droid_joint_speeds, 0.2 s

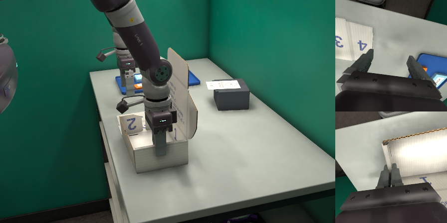R joints -11 49 35 70 -1 26 11, 480 -108 61, -1 -1 -100, -2 100 -1, 10. L joints 18 51 26 77 -1 26 -16, 470 323 73, -1 0 -100, -2 100 0, 94. Torso joints 821. Base. Camera 291 -958 585, 22 88 -43, 96 -26 -4

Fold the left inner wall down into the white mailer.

[0.07, -0.04, 0.03, 0.03, 0.26, -0.07, -0.31, 1.00, 0.00, 0.21, 0.00, -0.16, 0.00, -0.06, 0.00, 0.00, -0.001, 0.000, 0.000, 0.00]
